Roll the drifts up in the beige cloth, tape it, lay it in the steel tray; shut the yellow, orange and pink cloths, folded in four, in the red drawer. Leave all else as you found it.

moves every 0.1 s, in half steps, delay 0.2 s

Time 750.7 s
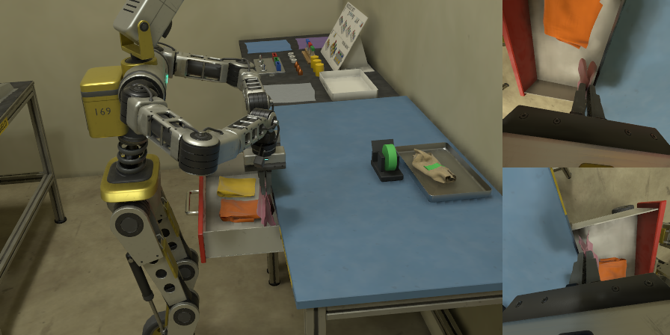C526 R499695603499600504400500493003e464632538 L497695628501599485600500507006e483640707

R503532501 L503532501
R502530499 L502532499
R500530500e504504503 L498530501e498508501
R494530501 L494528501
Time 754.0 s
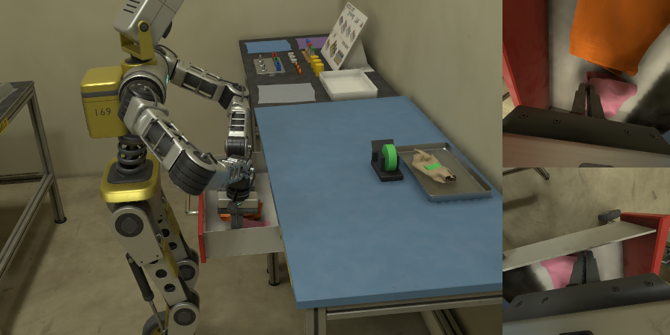C526 R474726601489599504401489493003e458642537 L473726626490598484599511507006e476659706

R478516499500500504500 L477516498500500504500
R479516499 L477514498
R479514499499500503500 L479516499
R484512499 L487512500499500503500
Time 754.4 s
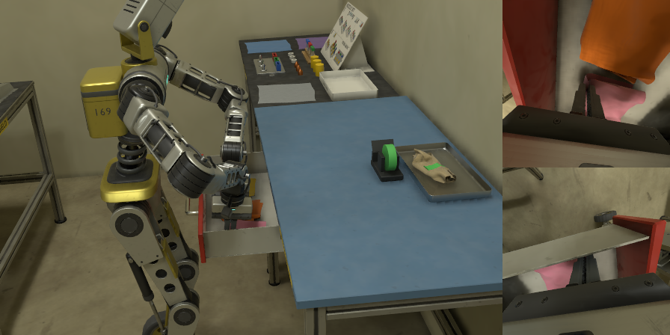C526 R469730601486599503401486493003e458644537 L468730626487598484599514507006e475661705

R489508501 L491508500
R496504500 L496504500
hold
hold
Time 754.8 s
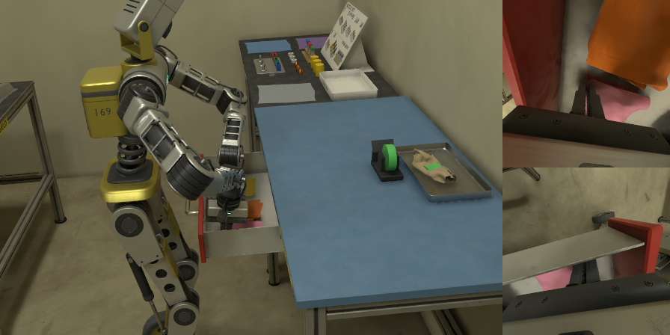C526 R467731601485599503401485493003e457645537 L465732626486598483599515507006e474662705

hold
R500500500500500500514 L500500500500500500512
hold
hold
hold
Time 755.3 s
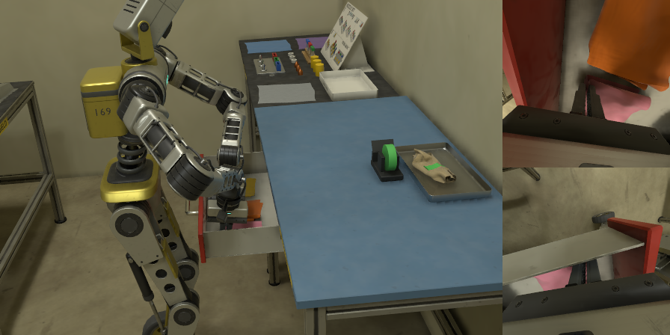C526 R467731601485599503401485493017e457645537 L465732626486598483599515507018e474662705

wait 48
R496500500 L496500500
R493500499 L491500500
R488500499 L487500500
R486500498 L487500500
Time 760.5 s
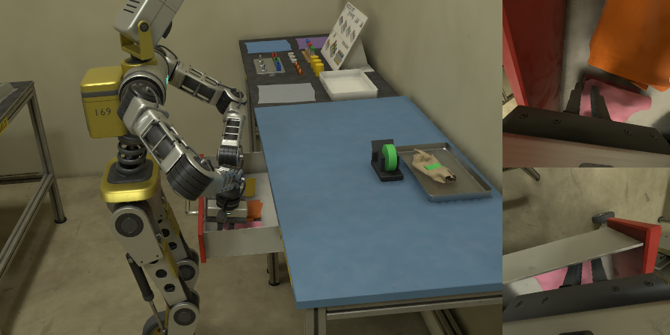C526 R466731601485599503401485493017e457645537 L464732626486598483599515507018e474662705

R484500499 L485500500
R484498499 L484500499
R487496500 L487498500
R488496499 L490494498
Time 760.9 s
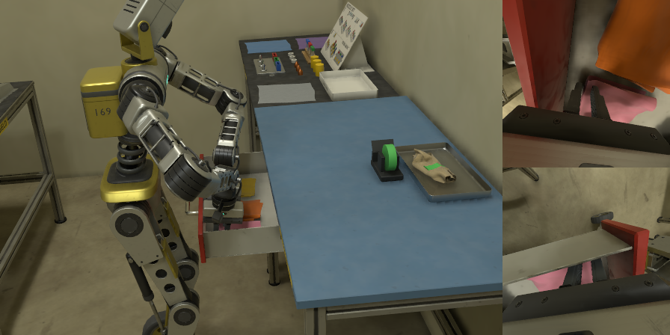C526 R463731600485599503401486493017e455645536 L461732626486598483599515507018e474663705

R494492501 L496488500
R500486500e503488496 L500486500501500497500
R503484501 L503486501
R503488501 L502488499
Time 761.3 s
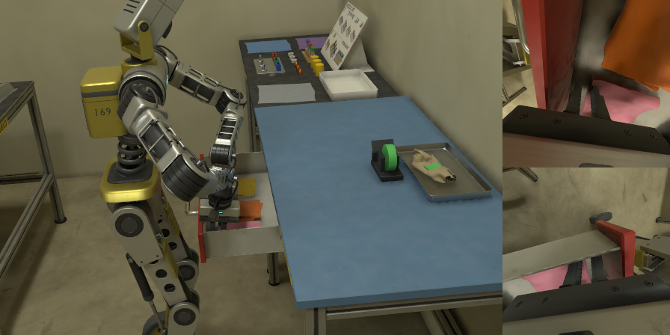C526 R462729600485599503401485493017e455643535 L460730625487598483599514507018e474662705

R500490500 L502490499
R502492499501500497500 L500492500
hold
R500500500500500500500
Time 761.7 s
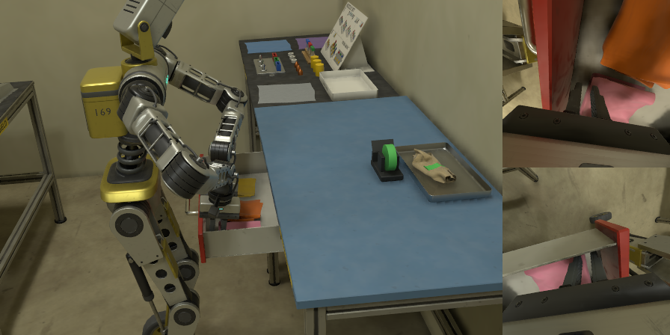C526 R462727600486599503401486493017e455642535 L460727625488598484599514507018e475661705

hold
hold
R504486500499500498500 L504486500499500498500
R510470502501500497503 L509470500500500496503
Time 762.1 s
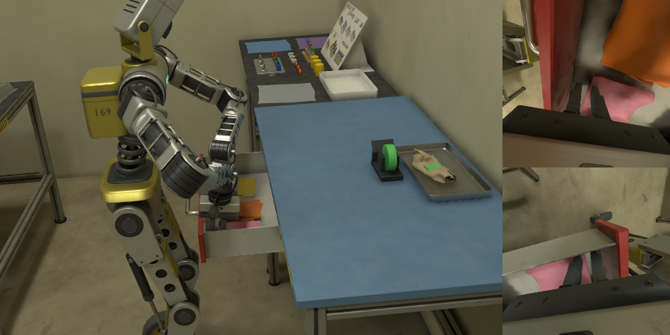C526 R462727600486599503401486493017e455642535 L460727625488598484599514507018e475661705

R514454502500500496500 L513456500500500496500
R515448500500500496500 L514448502500500496500
R516444501499500494500 L517444503500500496500
R514444502499500494500 L515442504502500495500
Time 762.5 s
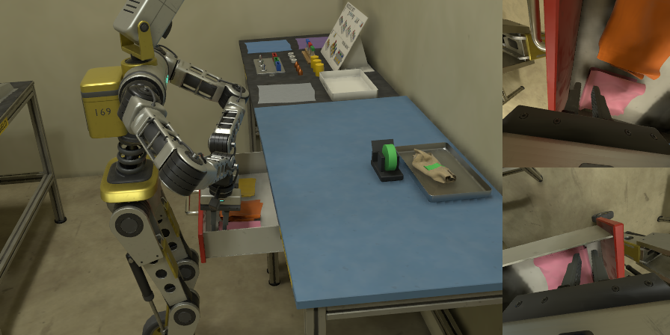C526 R464720601488599503401489493020e454640534 L462720626490598483599511507021e476658706

R512444503502500495500 L512442507502500495500
R512444503502500495500 L511444510499500494500e515464508
R511448504500500496500 L510450511499500494500
R511454504500500496500 L510454511
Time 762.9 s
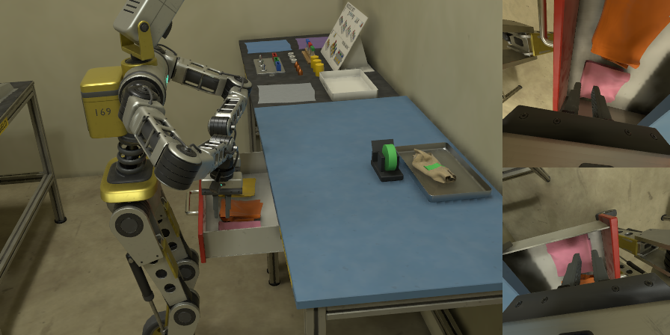C526 R467706601493600504400494493020e451634531 L466706627495599484600506507021e480650707

R510466502 L506464508501500497500
R509476500499500498500 L505474506
hold
hold
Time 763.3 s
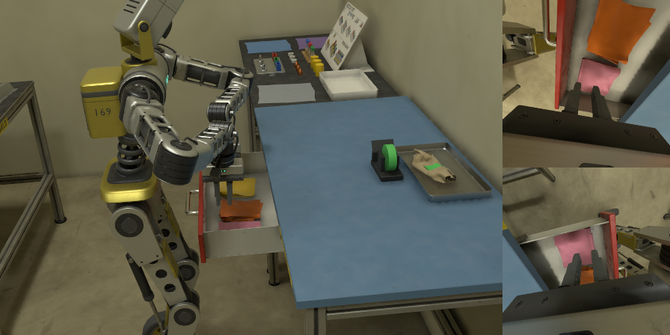C526 R469698601496600504400496493020e451632531 L467698629497599484600504507021e482645709

R500500500 L500500500
hold
L498500501500500500497
L489502510
L478506519503500501497
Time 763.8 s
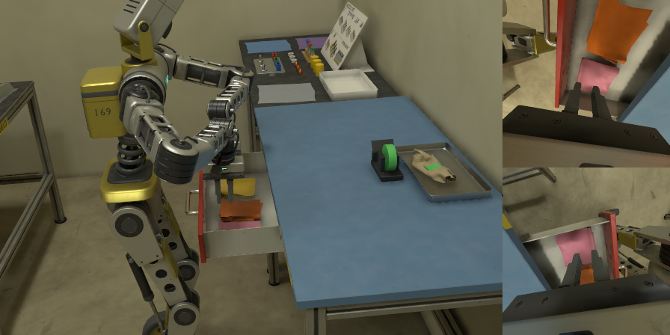C526 R470698602496600504400496493020e451632531 L467698629497599484600504507017e482645709

L467508529504500505500
L461510536503502507496
L458510537503500507500
L458510537504500505500
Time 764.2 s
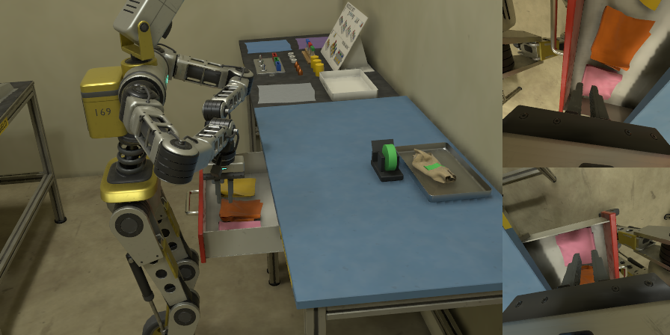C526 R470698602496600504400496493020e451632531 L461699635495599486600506507010e481647712

L458512537504500505500
L458514537505500506497
L460518537505502506500
L461524534504502505495
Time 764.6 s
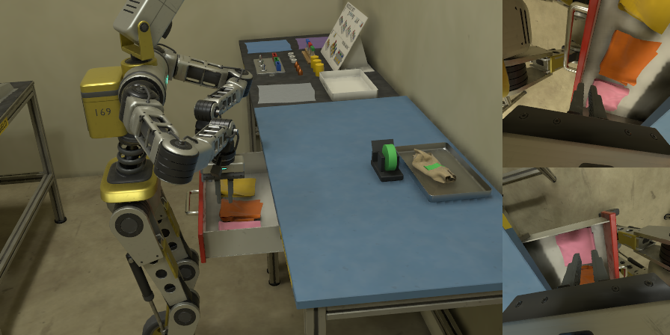C526 R470698602496600504400496493020e451632531 L453701642491599488599509507005e480649716

L462526533506500504500
L464528532506500504500
L472536524
L483544517501500502500
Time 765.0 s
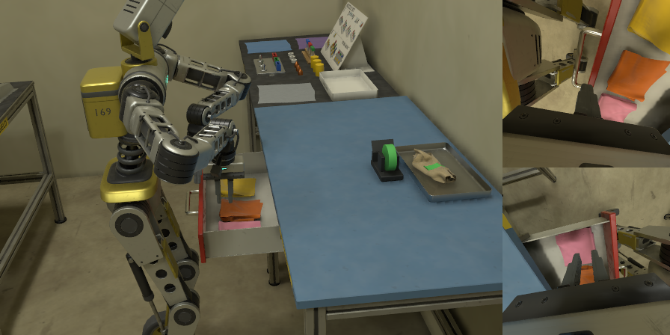C526 R470698602496600504400496493020e451632531 L444707650488599493599513507000e478653721

L492546511501500502500
L496542506
L499534503
L504524500
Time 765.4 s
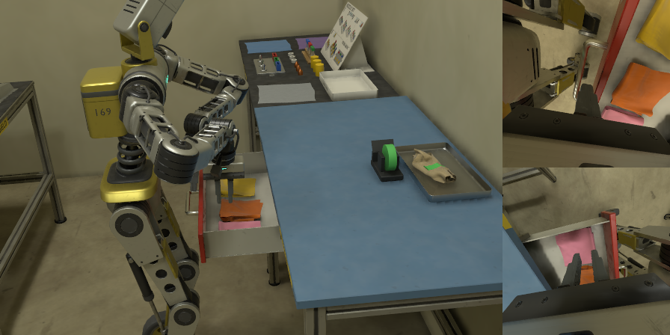C526 R470698602496600504400496493020e451632531 L441717653487599494599514507000e475658723

L504514500
hold
hold
hold
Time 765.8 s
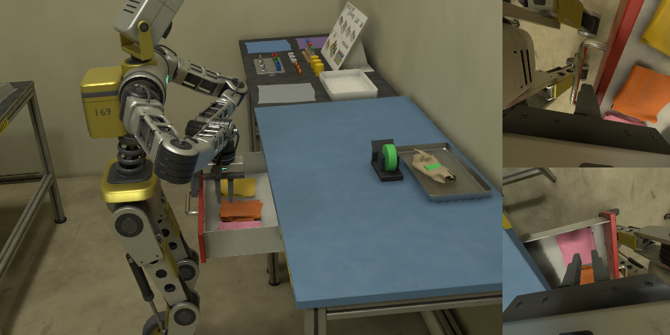C526 R470698602496600504400496493020e451632531 L441720653487599494599514507000e474659723

L506500499
L512500501
L516500501501500497500
L521500501
L523500502500500496500
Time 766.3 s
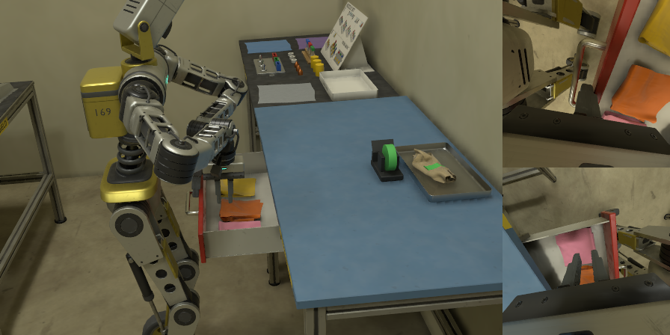C526 R470698601496600504400496493020e451632531 L443720653487599494599513507000e475658724

L528500503500500496500
L532500503502500495500
L537500503501500493500
L541500503501500493500e507482506
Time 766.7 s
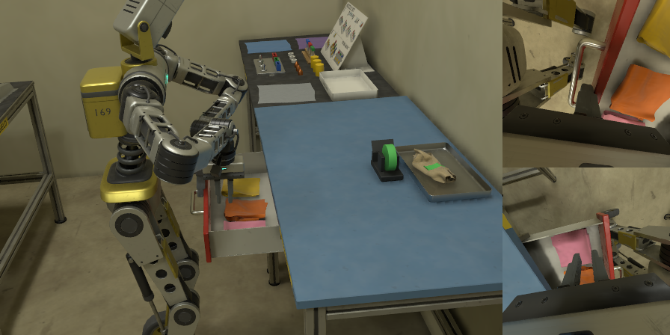C526 R470698602496600504400496493020e451632531 L448720653490599494599511507000e475657725

L544500504501500493500e508480507
L548500504500500491500
L550500503500500491500
L553498504500500491500
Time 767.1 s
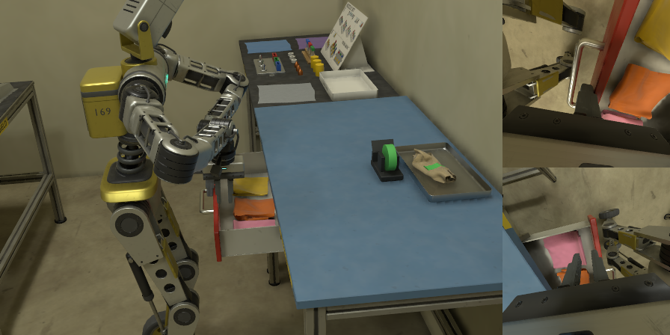C526 R470698602496600504400496493020e451631531 L456720654495600494600506507000e476654726

L553498504500500491500
L553498504501500493500
L553498504501500493500
L551498505501500493500
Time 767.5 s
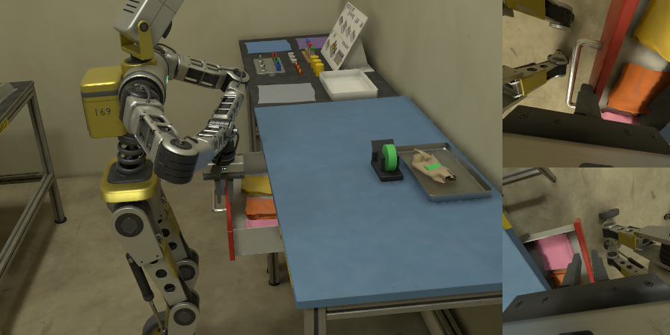C526 R470698602496600504400496493020e451631531 L466720654500600495600501507000e477651727

L550498503501500493500
L553498504501498493500
L553498504
L553498504500500496500
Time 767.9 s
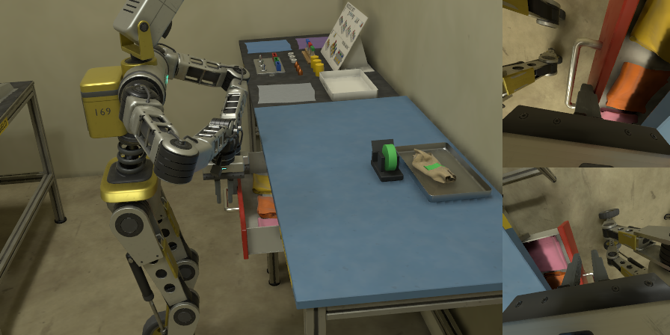C526 R470698602496600504400496493020e451631531 L476721655504600495600497507000e478649728

L548498504
L544498504
L541498503
L538498502e505488497
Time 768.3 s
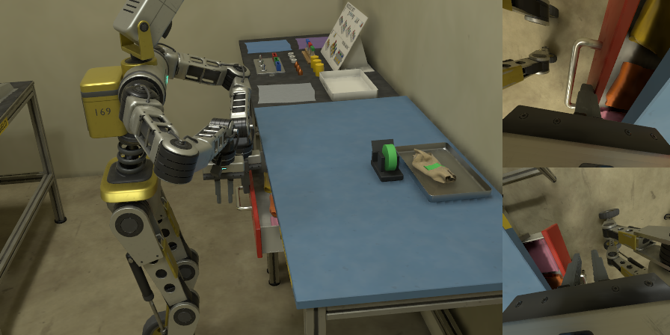C526 R470698602496600504400496493020e451631531 L485721656505600495600496507000e478648728

L534496502
L528498503
L523498502
L521498501
